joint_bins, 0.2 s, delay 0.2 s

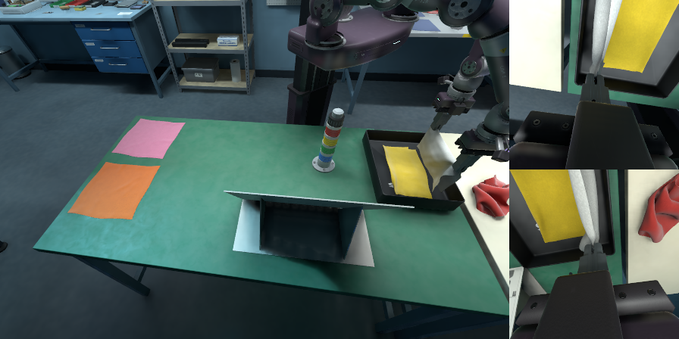R joints -18 71 11 57 0 41 -122, 556 -29 947, 1 0 -100, 64 76 1, 2. L joints -14 38 41 88 -1 11 -24, 403 103 945, 1 0 -100, -64 -77 -1, 2. Torso joints 886. Base. Camera 631 -797 1503, -57 32 -76, 53 85 -4

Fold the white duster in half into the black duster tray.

128 130 127 126 128 129 127 2 128 128 128 128 128 128 128 0 128 128 128 128
